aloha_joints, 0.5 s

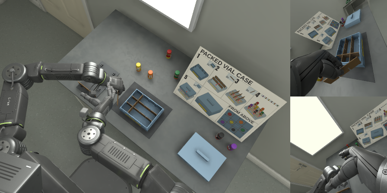R joints 130 27 -95 129 -123 61 3, 425 96 381, 29 92 -28, 89 -36 -28, 81, tips 13 -10 103, 18 89 104, 3 90 105, -11 90 102, -24 88 86. L joints 84 51 -87 103 87 -52 0, 536 133 97, -2 -3 -100, -62 79 -1, 0, tips 13 -34 104, 21 -44 106, 5 -44 105, -8 -34 49, -17 -34 44. Torso joints 682. Base. Camera 294 -228 1093, 29 23 -93, 62 -78 0
[1.463, 0.895, -1.518, 1.801, 1.527, -0.900, 0.001, 0.00, 0.013, -0.034, 0.104, 0.021, -0.044, 0.106, 0.005, -0.044, 0.105, -0.008, -0.034, 0.049, -0.017, -0.034, 0.044, 2.262, 0.468, -1.652, 2.247, -2.149, 1.069, 0.047, 1.00, 0.013, -0.010, 0.103, 0.018, 0.089, 0.104, 0.003, 0.090, 0.105, -0.011, 0.090, 0.102, -0.024, 0.088, 0.086, 0.682, 0.000, 0.000, 0.000]

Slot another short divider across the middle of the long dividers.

[1.449, 0.622, -1.455, 1.537, 1.768, -1.022, -0.479, 0.00, 0.016, -0.047, 0.099, 0.018, -0.037, 0.103, 0.005, -0.038, 0.102, -0.008, -0.034, 0.049, -0.017, -0.034, 0.044, 2.264, 0.470, -1.651, 2.246, -2.145, 1.068, 0.044, 1.00, 0.013, -0.010, 0.103, 0.018, 0.089, 0.104, 0.003, 0.090, 0.105, -0.011, 0.090, 0.102, -0.024, 0.088, 0.086, 0.681, 0.000, 0.000, 0.000]
